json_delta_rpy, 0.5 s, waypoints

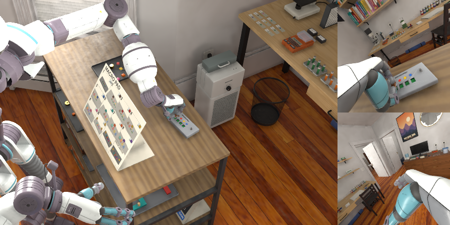R 653 -322 511, 41 70 -58, 88 -48 4, 119, tips 21 -14 152, 30 130 154, 6 130 155. L 625 459 39, 4 6 -100, -49 -87 -7, 1, tips 24 -42 133, 27 -72 135, 9 -55 81. Base. Camera 990 -926 1702, -18 63 -75, 95 30 2

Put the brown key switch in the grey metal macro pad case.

{"right": {"position": {"x": 0.0, "y": -0.1, "z": 0.0}, "thumb": {"thumb_x": -0.1, "thumb_y": 0.0, "thumb_z": 0.0}}, "left": {"position": {"x": -0.3, "y": 3.5, "z": -13.2}, "rotation": {"roll": 0.0, "pitch": 0.0, "yaw": 0.2}, "grip": 0.00, "thumb": {"thumb_x": 0.9, "thumb_y": -3.2, "thumb_z": -1.8}, "index": {"index_x": 0.6, "index_y": 3.7, "index_z": -1.8}, "middle": {"middle_x": 0.0, "middle_y": 0.0, "middle_z": -0.1}}, "base": {"forward": -0.1, "left": -0.1, "turn_left": 0.0}}
